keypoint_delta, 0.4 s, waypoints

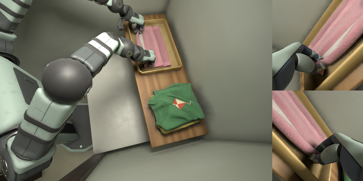R 114 576 351, 13 99 3, 95 -14 28, 5, tips 11 26 105, 14 43 106, 4 45 105, -11 39 102. L 72 578 540, 13 99 3, -97 14 -18, 4, tips 12 -26 106, 18 -43 106, 2 -43 105, -11 -39 102. Base. Camera 965, 9 94 32, 99 -10 0

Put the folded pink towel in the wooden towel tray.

R509504501507499503497501501t503525491i502486495m500494497r500499500 L506504501508500503500500501t503474490i499513494m501507496r500500500 B500500500
